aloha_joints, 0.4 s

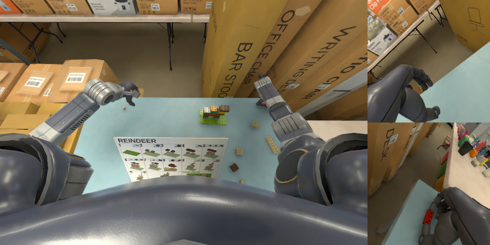R joints 38 50 -64 28 9 -68 101, 534 -511 776, 0 0 -100, -7 -100 0, 16, tips 17 24 107, 17 67 108, 6 44 69, -9 40 61, -21 39 55. L joints 76 58 -101 108 35 -59 38, 474 251 944, 0 -1 -100, -100 7 0, 44, tips 15 -17 124, 23 -76 126, 6 -76 125, -10 -41 66, -22 -39 60. Torso joints 671. Base. Head 0 66. Camera 93 1 1508, 41 0 -91, 0 -100 0
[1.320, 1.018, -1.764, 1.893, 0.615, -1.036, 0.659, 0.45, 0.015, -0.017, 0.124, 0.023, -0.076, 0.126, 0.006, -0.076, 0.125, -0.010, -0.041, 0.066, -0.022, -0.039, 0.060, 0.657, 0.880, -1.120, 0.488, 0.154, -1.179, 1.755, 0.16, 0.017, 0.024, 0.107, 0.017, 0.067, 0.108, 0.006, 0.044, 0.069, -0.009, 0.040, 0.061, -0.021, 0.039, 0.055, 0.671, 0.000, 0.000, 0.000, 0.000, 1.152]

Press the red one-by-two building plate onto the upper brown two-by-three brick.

[1.321, 1.018, -1.765, 1.894, 0.615, -1.036, 0.659, 0.46, 0.015, -0.017, 0.124, 0.023, -0.076, 0.126, 0.006, -0.076, 0.125, -0.010, -0.041, 0.066, -0.021, -0.039, 0.060, 0.694, 0.879, -1.122, 0.565, 0.145, -1.233, 1.742, 0.01, 0.017, 0.029, 0.105, 0.019, 0.060, 0.105, 0.006, 0.044, 0.064, -0.010, 0.041, 0.057, -0.021, 0.040, 0.052, 0.671, 0.000, 0.000, 0.000, 0.000, 1.151]
